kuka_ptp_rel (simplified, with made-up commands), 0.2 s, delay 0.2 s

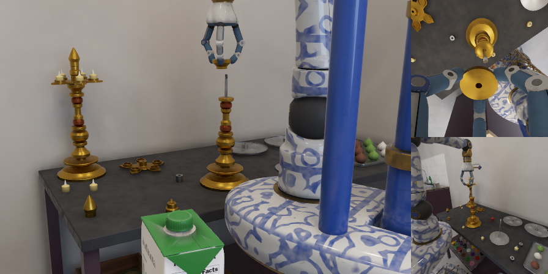R joints 64 -1 44 95 1 86 160, 397 -115 368, 0 0 -100, -100 -1 0, 46, tips 0 -32 146, 27 14 146, -26 15 146. Torso joints 448. Base. Camera -339 850 443, 62 -75 -24, -77 -64 0

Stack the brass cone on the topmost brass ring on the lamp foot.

PTP_REL {A1 0.41, A2 0.31, A3 -0.70, A4 0.47, A5 -0.11, A6 -1.03, A7 -1.11}
GRIP(30.8)
